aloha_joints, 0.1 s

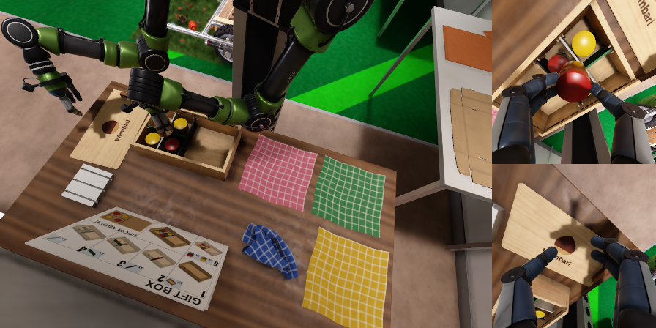R joints 35 15 104 45 -115 106, 484 -417 130, -1 1 -100, -49 -87 0, 49, tips 0 -34 145, 12 33 147, -12 33 146. L joints -41 12 115 41 -109 124, 364 -111 167, 0 0 -100, -44 -90 0, 43, tips 0 31 145, 12 -29 146, -12 -30 146. Torso joints 635. Base. Camera 590 344 813, -38 -18 -91, -57 82 7
[-0.708, 0.205, 2.002, 0.714, -1.903, 2.173, 0.34, 0.000, 0.031, 0.145, 0.012, -0.029, 0.146, -0.012, -0.030, 0.146, 0.611, 0.253, 1.817, 0.785, -2.010, 1.849, 0.39, 0.000, -0.034, 0.145, 0.012, 0.033, 0.147, -0.012, 0.033, 0.146, 0.635, 0.000, 0.000, 0.000]

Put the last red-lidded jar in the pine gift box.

[-0.810, 0.241, 1.951, 0.702, -1.867, 2.186, 0.23, 0.000, 0.017, 0.142, 0.012, -0.018, 0.144, -0.012, -0.017, 0.143, 0.610, 0.253, 1.818, 0.785, -2.010, 1.850, 0.39, 0.000, -0.034, 0.145, 0.012, 0.032, 0.147, -0.012, 0.033, 0.146, 0.635, 0.000, 0.000, 0.000]
